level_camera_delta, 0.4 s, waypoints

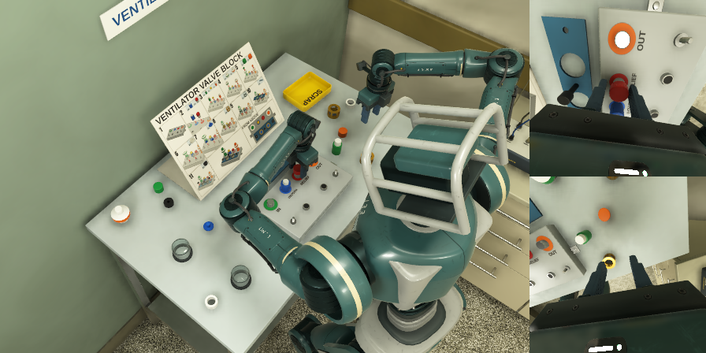R 318 1147 1037, 0 100 1, 75 -1 66, 41. L 94 1233 894, 0 100 0, 66 0 -75, 38. Base. Camera 1299, 0 82 58, 100 1 0

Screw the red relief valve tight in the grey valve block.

R500500500 L500500500500500500484 B500500500
